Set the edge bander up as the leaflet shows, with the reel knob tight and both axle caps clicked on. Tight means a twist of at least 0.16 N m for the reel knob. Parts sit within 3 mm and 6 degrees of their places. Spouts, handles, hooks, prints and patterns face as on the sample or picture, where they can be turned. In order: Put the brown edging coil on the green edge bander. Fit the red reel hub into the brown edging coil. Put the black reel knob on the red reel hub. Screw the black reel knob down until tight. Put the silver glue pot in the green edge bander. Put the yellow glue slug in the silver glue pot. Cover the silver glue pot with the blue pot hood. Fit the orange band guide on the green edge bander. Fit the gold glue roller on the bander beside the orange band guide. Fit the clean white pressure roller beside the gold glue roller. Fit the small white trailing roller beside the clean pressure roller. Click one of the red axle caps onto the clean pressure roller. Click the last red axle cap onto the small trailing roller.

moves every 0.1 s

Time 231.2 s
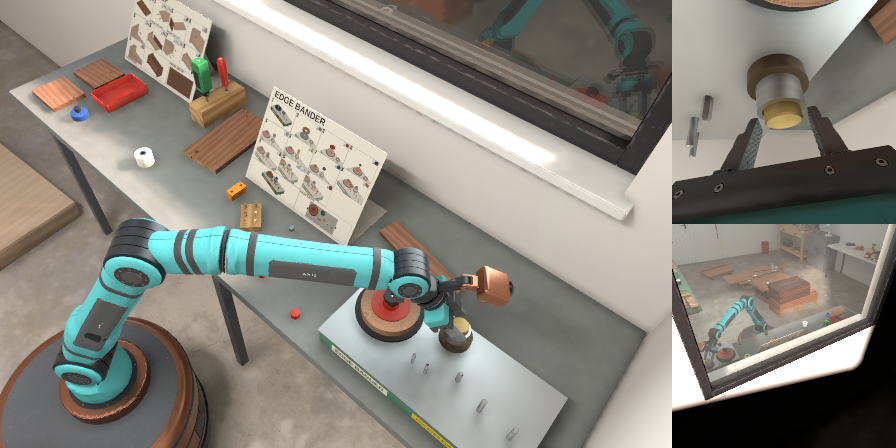C551 R575762394561579491515500599056

R471473514500499500500
R455474524500498500500
R444480533500496500500
R438483538500495500500
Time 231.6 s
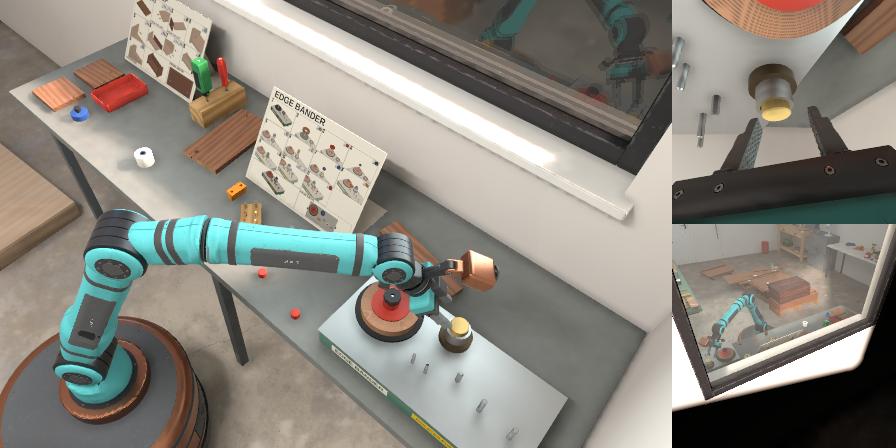C551 R567755399561579492514500599056

R436486540500495500500
R435488541500495501525
R434489542500494501500
R434490542500494501500
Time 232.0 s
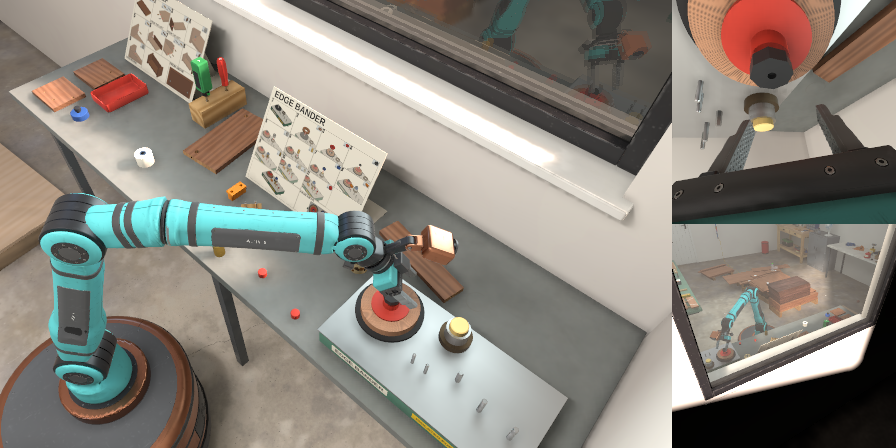C551 R547751412562579495508500600074

R435491542500493501500
R435492543501493501500
R435493544501493501500
R435494544501493501500
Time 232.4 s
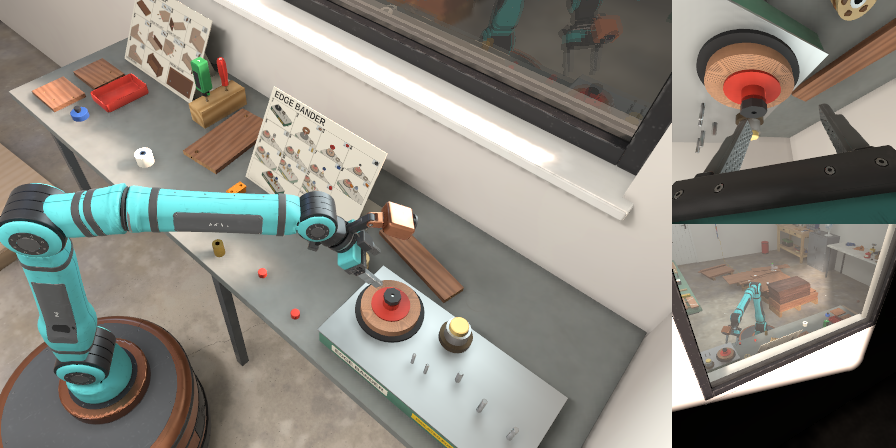C551 R525748427561579500500500600081

R435495544500492501500
R435496544500491501500
R435497545500491501500
R435498545500490501500
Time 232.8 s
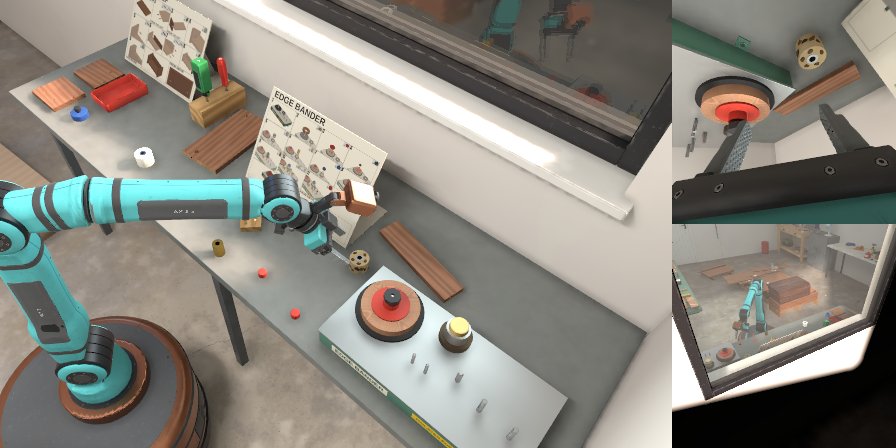C551 R506747441561579505492500600081

R436499545500490501500
R436499545500490501500
R436500546501489501500
R436500546501489501500
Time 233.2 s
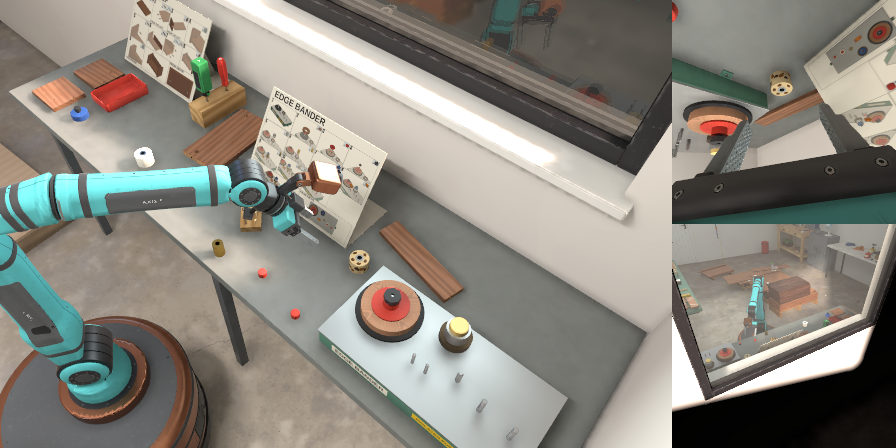C551 R486747455559580511481501598081

R436501546501488501500
R436502547500487501500
R436502547500487501500
R437502547500486501500
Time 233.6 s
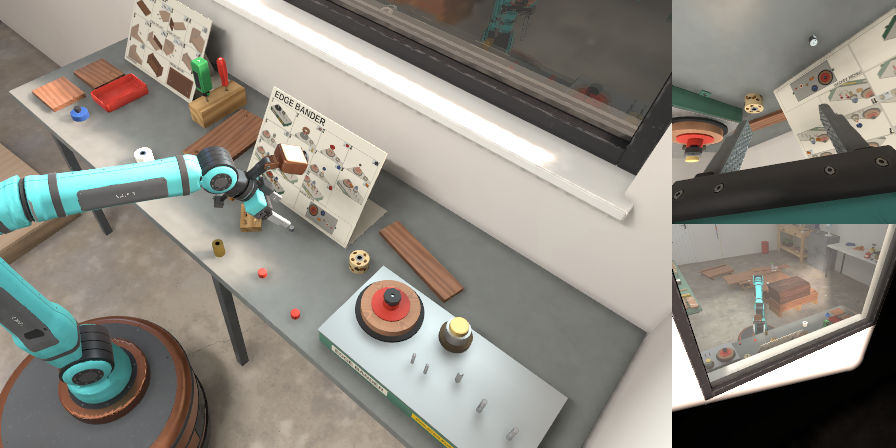C551 R467748470557580518469501595081

R437503547500486501500
R437504548501485501500
R436505548501484501500
R436505548501484501500
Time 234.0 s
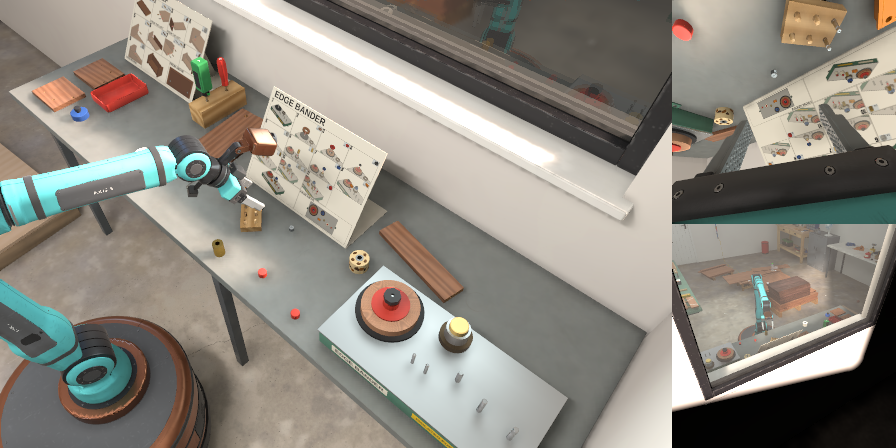C551 R448750485553580527455501589081

R436505548501483501500
R437505548501483500500
R437506548501483500500
R437506548501483500500
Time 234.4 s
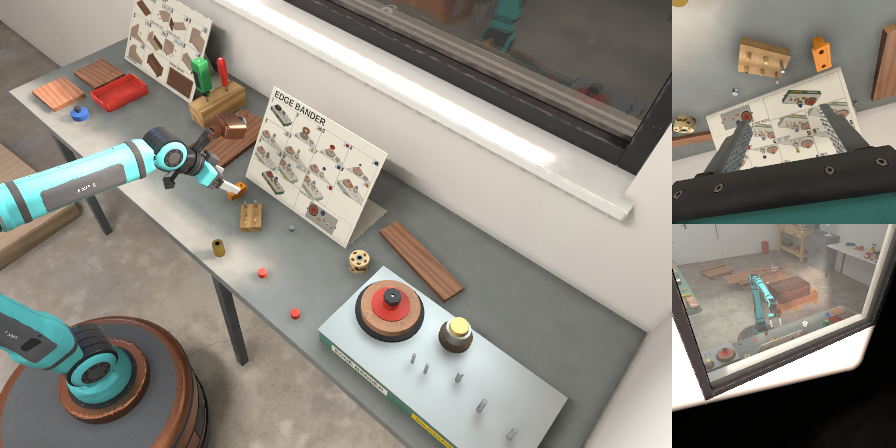C551 R428752500548580536440501580081

R436507548501482500500
R436507548501482500500
R436507548501482500500
R437507548501482500500
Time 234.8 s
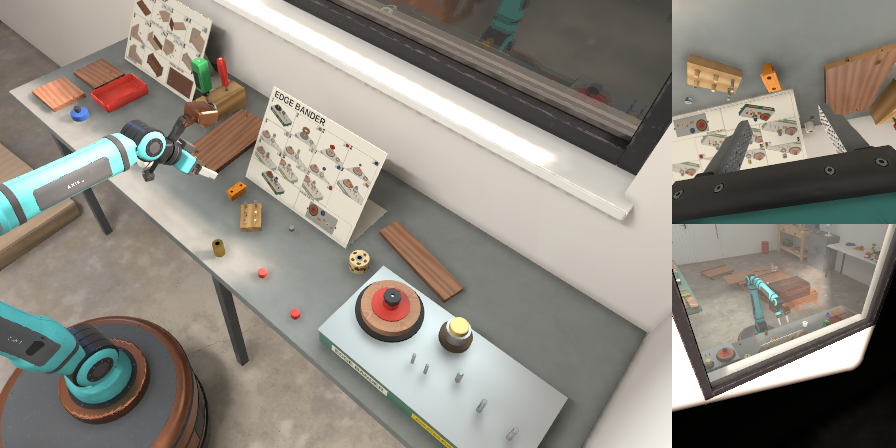C551 R409754515541580544426501567081

R436507548501482501500
R436507548502482501500
R436508548502482501500
R436508548502482500500
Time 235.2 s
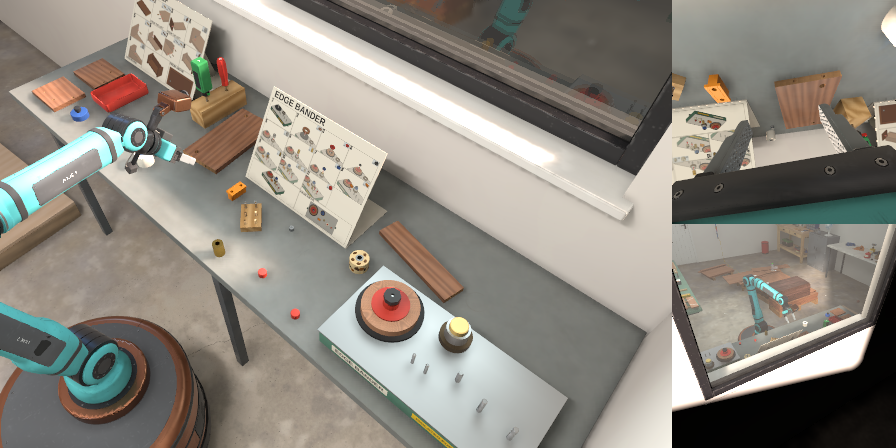C551 R390757530532579551415501552081

R436508548502482500500
R436508548502483500500
R436508548502484500500
R436508547502484500500
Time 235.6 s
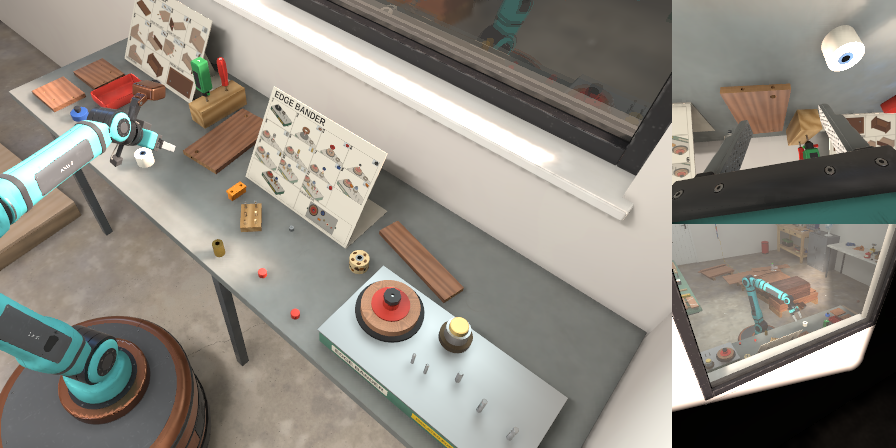C551 R371760545523579557407501536081

R435508547502484500500
R435508547502485501500
R435508547502485501500
R436508547502486501500
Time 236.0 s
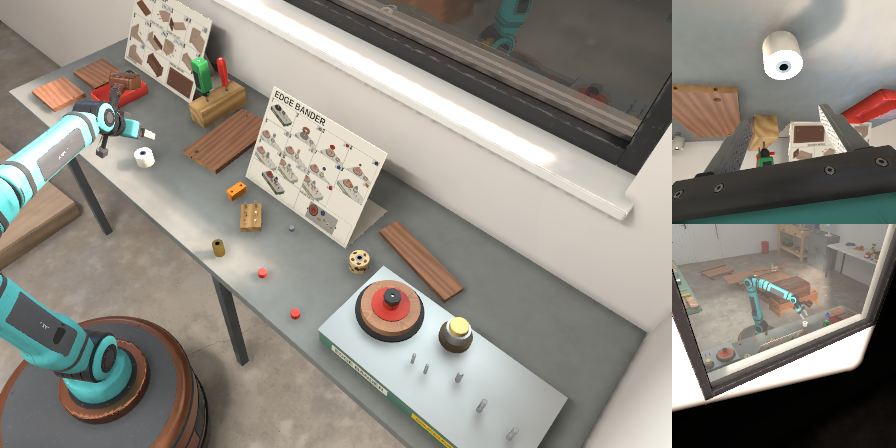C551 R351763559514578562402501521081

R436508547502486500500
R436508547502487500500
R435508546502488501500
R435507546502488501500
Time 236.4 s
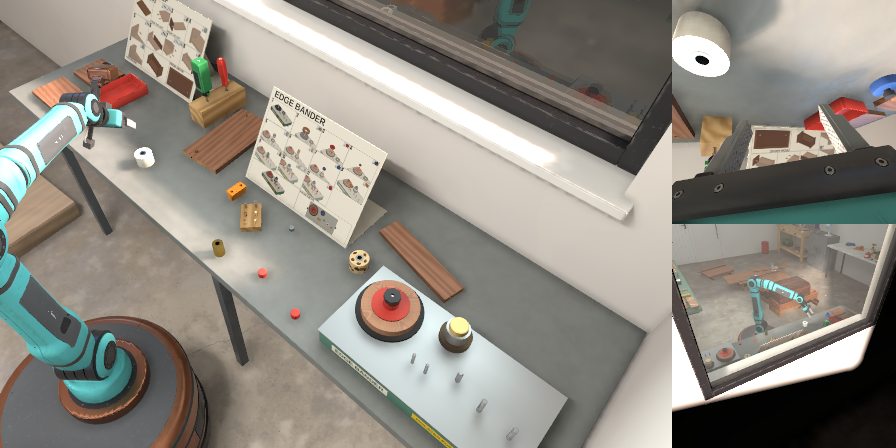C551 R334765572506577564400501509081

R435508545501489501500
R435507545501489501500
R435507545501489501500
R436507545502490501500
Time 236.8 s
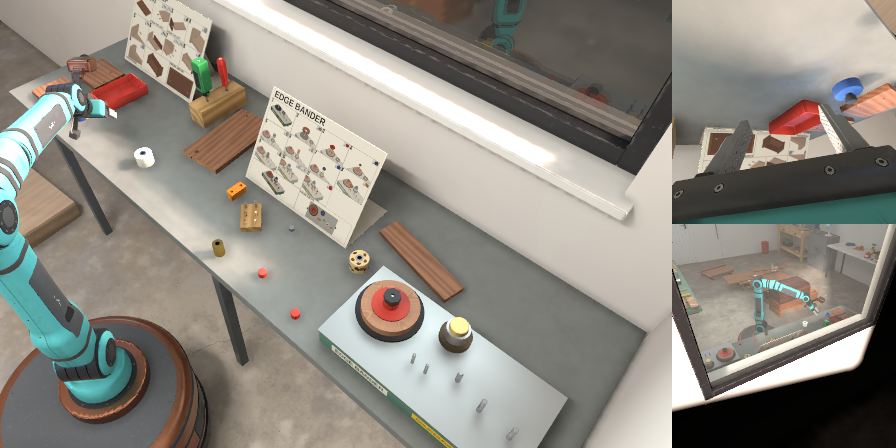C551 R314768586499576565400501497081

R437507545502490501500
R439507543501491501500
R443506540501492501500
R450506534501493500500
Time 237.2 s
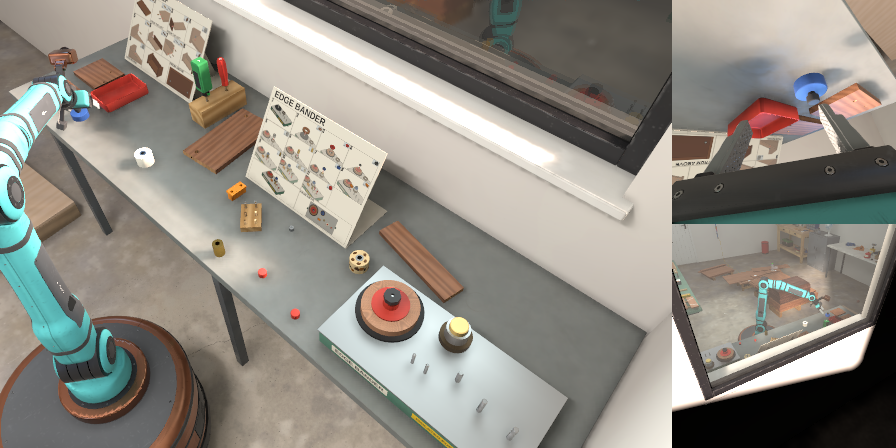C551 R295770600492576565401500487081

R461505526501495500500
R471504519501496500500
R483502512
R491500505
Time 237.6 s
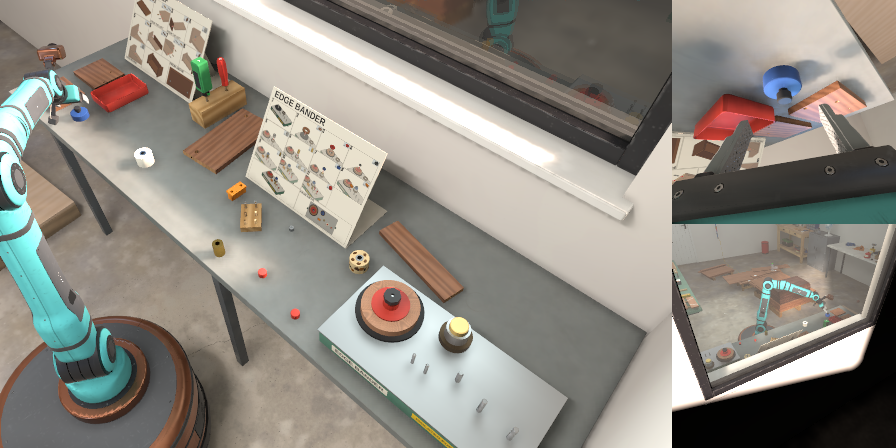C551 R282773609488575565402501481081

hold
hold
hold
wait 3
R502498498
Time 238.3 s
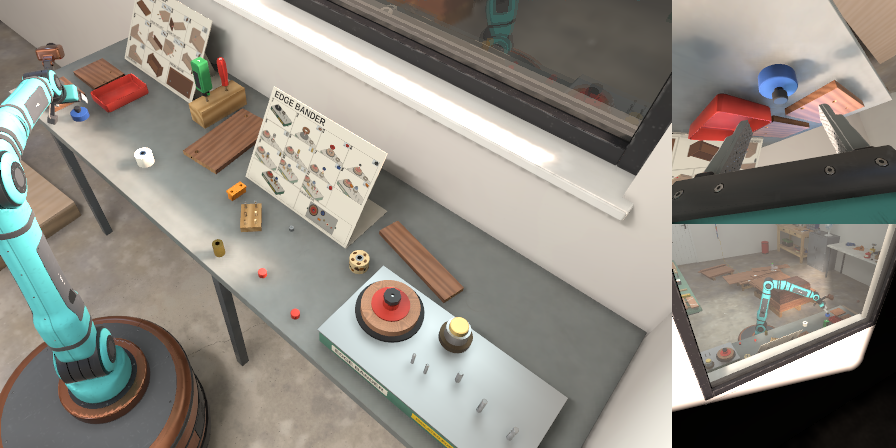C551 R281773610488575565402501481081

hold
hold
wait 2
R500506502
R499515505500500501500
